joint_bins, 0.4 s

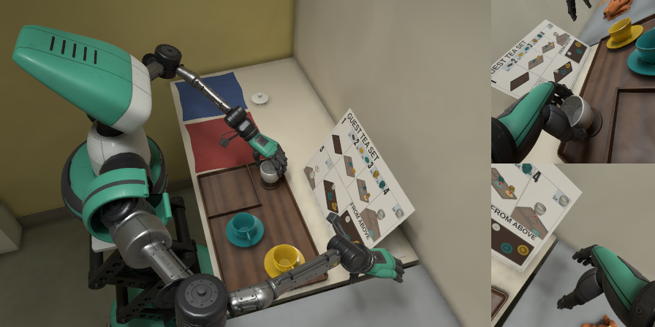R joints 112 71 -118 89 82 -43 24, 579 -412 170, 1 1 -100, 100 0 1, 90, tips 15 -6 124, 21 99 126, 4 99 125, -13 99 122, -28 100 105. L joints 72 59 -93 116 53 -28 22, 459 80 73, 13 -16 -98, -64 74 -21, 70, tips 15 -6 125, 21 -90 125, 4 -91 125, -13 -86 122, -28 -88 109. Torso joints 284. Base. Camera 193 -795 1142, 13 65 -75, 96 -26 -5

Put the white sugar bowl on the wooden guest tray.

128 128 128 128 128 128 128 240 128 128 128 128 128 128 128 128 128 128 128 128 128 128 128 122 126 128 125 121 131 131 145 128 128 128 128 128 128 128 128 128 128 128 128 128 128 128 128 128 128 128
